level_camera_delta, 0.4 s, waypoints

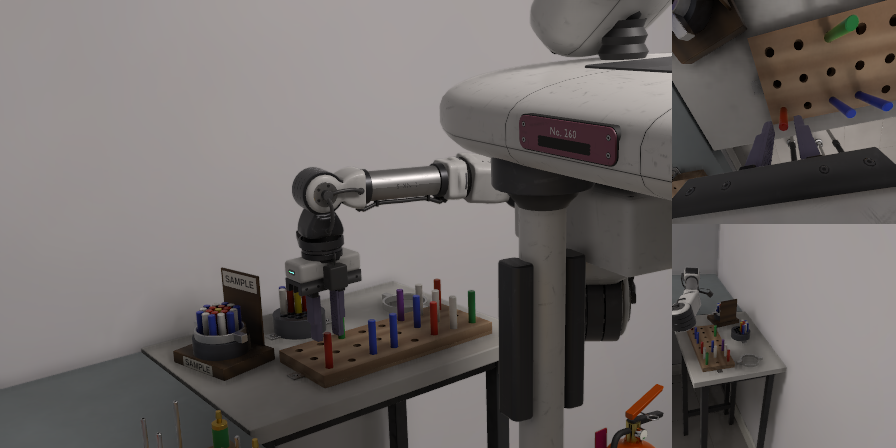R -44 492 1317, 0 100 -1, 83 0 56, 28. Camera 576, -1 24 97, 100 6 0

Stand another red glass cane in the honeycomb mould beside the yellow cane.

R500500500500501500472
